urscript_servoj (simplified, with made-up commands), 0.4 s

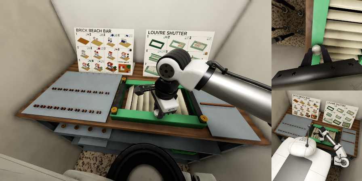R joints 89 111 -54 142 131 -94 126, 471 -29 895, 0 -1 -100, 90 43 0, 30. Torso joints 447. Base. Camera 249 18 1240, 68 16 -72, 22 -97 0
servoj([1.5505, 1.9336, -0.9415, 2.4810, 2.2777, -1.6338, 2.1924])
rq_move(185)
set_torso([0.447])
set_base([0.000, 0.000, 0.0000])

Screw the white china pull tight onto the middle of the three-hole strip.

servoj([1.5714, 1.9588, -0.9460, 2.4800, 2.2917, -1.6095, 2.7810])
rq_move(150)
set_torso([0.446])
set_base([0.000, 0.000, 0.0002])
